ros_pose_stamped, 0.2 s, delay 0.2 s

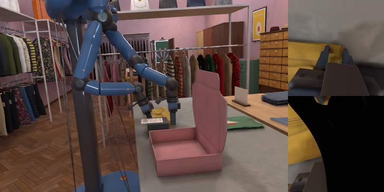R 309 -194 21, 32 0 -95, 0 -100 0, 8. L 436 -205 19, 0 0 -100, -11 -99 0, 37. Base. Camera 203 -1455 430, 5 98 -19, 100 -7 -7
right_pose: {position: {x: 0.3091, y: -0.1944, z: 0.0208}, orientation: {x: -0.987, y: 0.001, z: -0.161, w: 0.001}}
right_gripper: {position: 0.0082}
left_pose: {position: {x: 0.4364, y: -0.2052, z: 0.0187}, orientation: {x: -0.999, y: 0.054, z: 0.002, w: 0.002}}
left_gripper: {position: 0.0372}
base: {forward: 0.0000, left: 0.0000, turn_left: 0.000}

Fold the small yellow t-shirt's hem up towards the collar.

right_pose: {position: {x: 0.3094, y: -0.1946, z: 0.0204}, orientation: {x: -0.987, y: 0.001, z: -0.160, w: 0.001}}
right_gripper: {position: 0.0073}
left_pose: {position: {x: 0.4360, y: -0.2023, z: 0.0148}, orientation: {x: -0.999, y: 0.054, z: -0.002, w: -0.002}}
left_gripper: {position: 0.0301}
base: {forward: -0.0001, left: -0.0001, turn_left: 0.000}
